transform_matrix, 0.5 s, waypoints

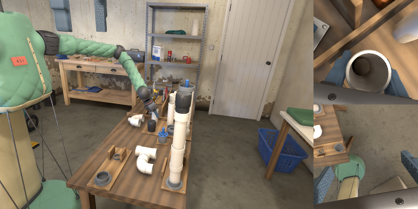R 758 -462 659, 0 0 -100, 0 -100 0, 110. L 746 430 72, 39 30 -87, 61 -79 0, 48. Base. Camera 946 -785 655, -15 91 -38, 98 18 5
right matrix: 1.000 0.000 -0.002 0.758 0.000 -1.000 0.001 -0.462 -0.002 -0.001 -1.000 0.659; gripper: 0.110
left matrix: 0.685 0.613 0.393 0.746 0.533 -0.790 0.303 0.430 0.496 0.002 -0.868 0.072; gripper: 0.048
base: 0.000 0.000 0.000

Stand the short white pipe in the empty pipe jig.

right matrix: 1.000 0.000 -0.002 0.758 0.000 -1.000 0.002 -0.462 -0.002 -0.002 -1.000 0.659
left matrix: 0.687 0.607 0.399 0.746 0.525 -0.795 0.306 0.430 0.502 -0.001 -0.865 0.097; gripper: 0.038
